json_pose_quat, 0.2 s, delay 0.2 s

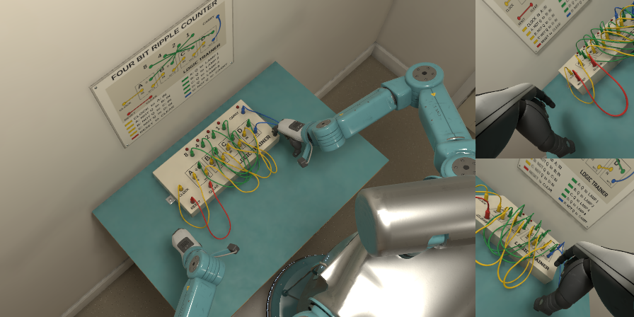R 463 -144 125, 1 5 -100, 100 -2 1, 49, tips 16 3 125, 15 91 126, 7 43 74. L 423 272 124, 0 0 -100, -100 0 0, 49, tips 15 -3 124, 15 -91 125, 6 -44 74. Base. Camera 151 345 1387, 27 -26 -93, -69 -73 0
{"right": {"position": [0.463, -0.144, 0.125], "rotation": [0.014, -0.715, -0.699, -0.024], "gripper": 0.049, "thumb": [0.016, 0.003, 0.125], "index": [0.015, 0.091, 0.126], "middle": [0.007, 0.043, 0.074]}, "left": {"position": [0.423, 0.272, 0.124], "rotation": [0.000, -0.707, 0.707, -0.001], "gripper": 0.049, "thumb": [0.015, -0.003, 0.124], "index": [0.015, -0.091, 0.125], "middle": [0.006, -0.044, 0.074]}, "base": [0.000, 0.000, 0.000]}

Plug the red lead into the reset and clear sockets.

{"right": {"position": [0.433, -0.229, 0.126], "rotation": [0.002, -0.709, -0.706, -0.006], "thumb": [0.015, 0.003, 0.124], "index": [0.015, 0.090, 0.126], "middle": [0.007, 0.043, 0.073]}, "left": {"position": [0.423, 0.272, 0.125], "rotation": [0.001, -0.707, 0.707, -0.001], "index": [0.015, -0.090, 0.126]}}
